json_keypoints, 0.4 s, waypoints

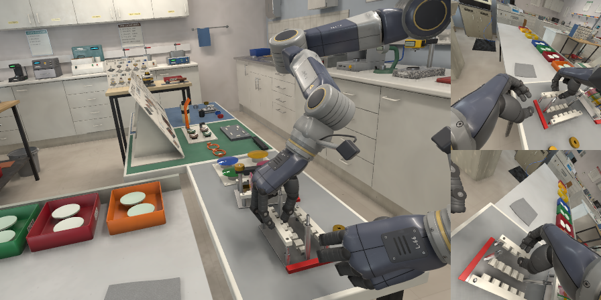R 513 -60 925, 0 -6 -100, 100 2 0, 15, tips 15 28 125, 24 59 125, 7 58 126, -10 42 56, -22 42 51. L 473 90 963, 1 -76 -65, -100 -1 0, 18, tips 15 -30 125, 24 -63 125, 6 -63 125, -10 -40 66, -22 -39 60. Base. Camera 712 428 1274, -21 -91 -35, -96 25 -8
{"right": {"points": [513.4, -52.8, 1045.1, 496.0, -60.7, 925.3, 530.9, -60.0, 925.3], "thumb": [14.9, 28.4, 124.7], "index": [23.8, 58.8, 124.9], "middle": [6.8, 57.8, 125.8], "ring": [-10.0, 42.1, 56.1], "little": [-22.0, 42.2, 50.6]}, "left": {"points": [472.1, 181.5, 1040.7, 454.4, 89.7, 963.2, 492.2, 90.1, 963.3], "thumb": [15.0, -30.2, 124.6], "index": [23.6, -63.2, 124.9], "middle": [6.0, -63.0, 124.9], "ring": [-9.9, -40.0, 65.9], "little": [-21.6, -39.4, 59.8]}, "base": [0.0, 0.0, 0.000]}

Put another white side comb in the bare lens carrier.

{"right": {"points": [512.7, -55.9, 1039.5, 505.1, -61.9, 919.5, 525.5, -61.0, 919.8], "thumb": [15.9, 46.9, 118.9], "index": [22.5, 51.8, 122.5], "middle": [5.5, 49.4, 122.1], "ring": [-10.5, 41.5, 56.9], "little": [-21.3, 41.3, 50.9]}, "left": {"points": [472.0, 181.3, 1040.8, 454.1, 89.6, 963.1, 492.3, 90.0, 963.2], "thumb": [15.0, -30.0, 123.9], "middle": [6.0, -62.6, 124.9], "ring": [-10.0, -40.1, 66.0], "little": [-21.3, -39.5, 59.5]}, "base": [0.0, -0.1, 0.000]}
